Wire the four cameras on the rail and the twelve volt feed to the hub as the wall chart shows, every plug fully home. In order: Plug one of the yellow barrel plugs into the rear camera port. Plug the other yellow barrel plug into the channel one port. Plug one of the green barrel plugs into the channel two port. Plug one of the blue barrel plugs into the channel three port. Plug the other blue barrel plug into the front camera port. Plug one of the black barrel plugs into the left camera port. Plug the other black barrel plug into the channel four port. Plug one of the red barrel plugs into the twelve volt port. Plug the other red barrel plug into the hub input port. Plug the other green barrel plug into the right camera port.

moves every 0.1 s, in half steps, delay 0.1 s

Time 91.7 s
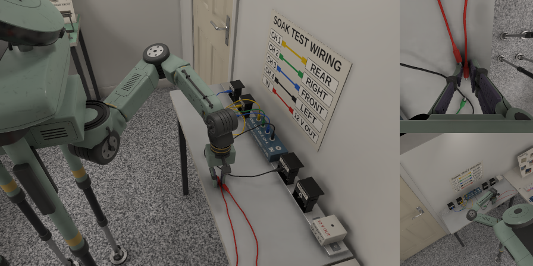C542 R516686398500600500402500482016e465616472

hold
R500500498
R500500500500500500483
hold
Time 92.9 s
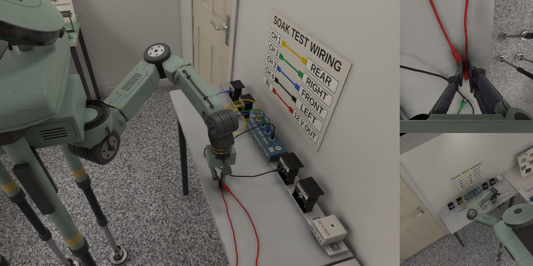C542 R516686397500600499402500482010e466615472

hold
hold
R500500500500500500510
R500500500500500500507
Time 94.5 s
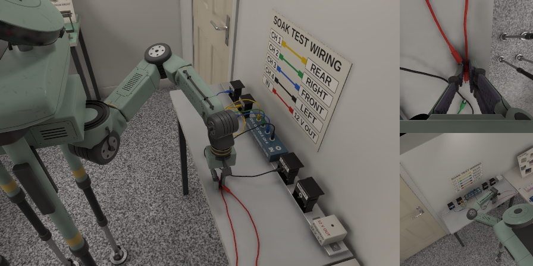C542 R516686396500600499402500482010e467615471

R500484500
R500464500
R502436500500502500500
R503416497500506498500
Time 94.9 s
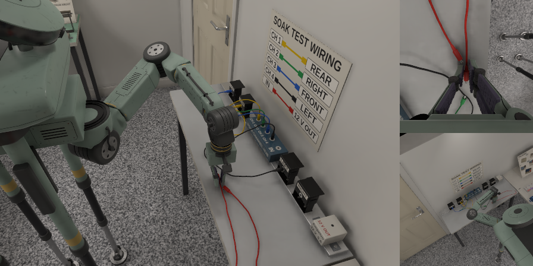C542 R516681396500600499402500482010e466614471

R508416492501520496500
R516430485503538495500e508476484
R526454478506560491500
R532474473507574487500
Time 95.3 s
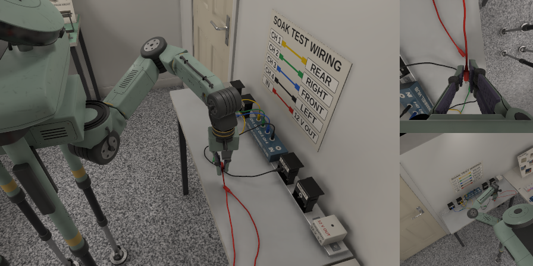C542 R519666394504600500400504501010e465609469

R533482469510582486500
R534484469512582486500e534508480
R535484468516584485500e533500475
R534484469518584486500e531502477
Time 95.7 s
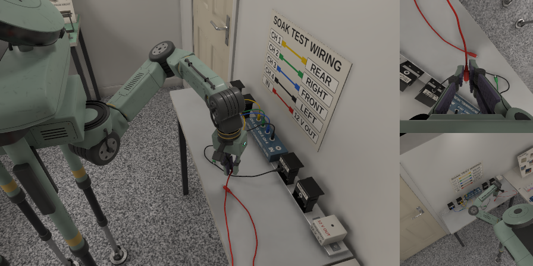C542 R526662388514599503418510556010e473611465

R533484469518582486500e531506477
R534484469519582488500e529504476
R534484469524582487500e527498474
R534484469526582488500e525496473
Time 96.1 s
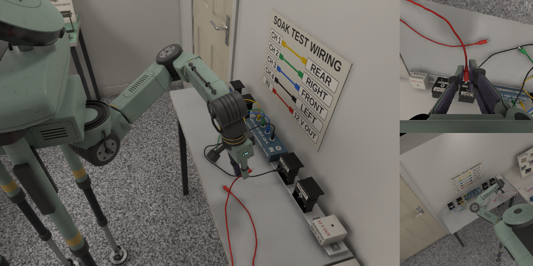C542 R533658382525597505464504593010e479611460

R535484468528582488500e523494473
R534484469530580489500e521494472
R534484469532578487500e519492474
R533484469534578488500e519490474
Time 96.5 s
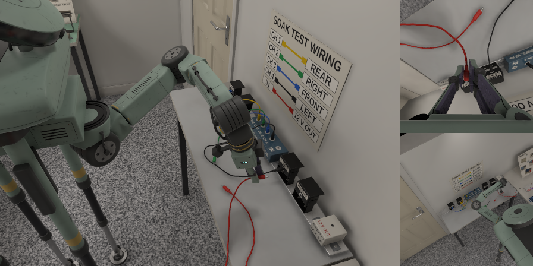C542 R540655375536593507520485597010e484610455

R533484469538578489500
R534482469540578489500e527514474
R535482468540574489500e527516474
R535484468542574488500
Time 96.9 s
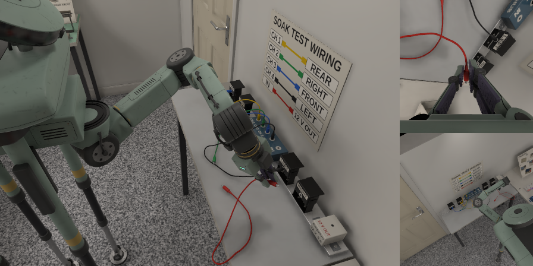C542 R547652369547588508565460565010e489610449

R536486470545572485500
R538488472548570481500e517508482
R544496474550566475500e517512484
R545502476551560470500e515518489
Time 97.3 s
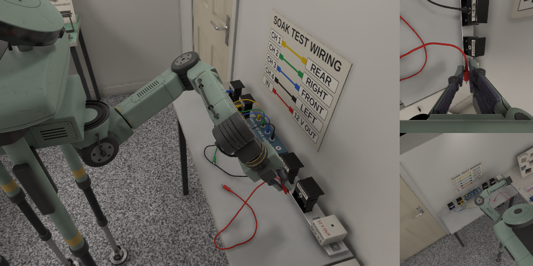C542 R555649363560579509579439510010e493610444

R545502476554556466500e513516491
R545502476554552464500e509506490
R547504477559548463500e511510490
R547504477561546462500e509506488
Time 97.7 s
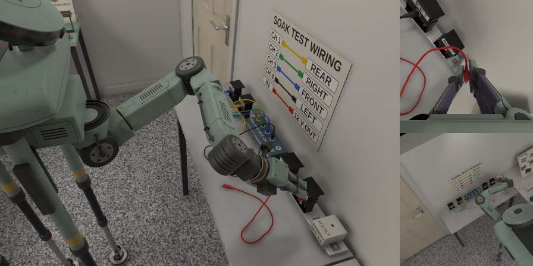C542 R565649358580559509556430456010e496613441

R547506479563540462500e514516487
R547504479566536461500e513510483
R545506478567530461500e518518478
R545506478567526461500e515506473
